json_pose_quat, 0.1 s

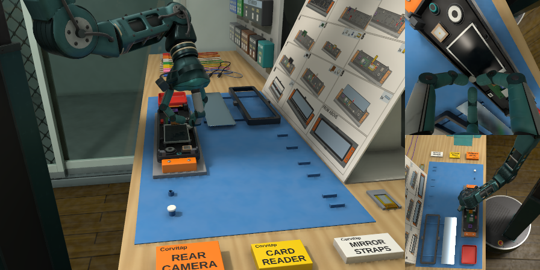R 244 280 47, 0 0 -100, -76 64 0, 18, tips 0 -17 137, 15 9 137, -15 9 136. Base. Camera 594 -423 370, -37 83 -41, 92 40 -2
{"arm": {"position": [0.244, 0.280, 0.047], "rotation": [0.002, 0.421, -0.907, 0.001], "gripper": 0.018, "thumb": [0.000, -0.017, 0.137], "index": [0.015, 0.009, 0.137], "middle": [-0.015, 0.009, 0.136]}, "base": [0.000, 0.000, 0.000]}

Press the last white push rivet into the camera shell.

{"arm": {"position": [0.243, 0.279, 0.059], "rotation": [0.003, 0.422, -0.907, 0.001], "gripper": 0.019, "thumb": [0.000, -0.018, 0.137], "index": [0.016, 0.009, 0.137]}}
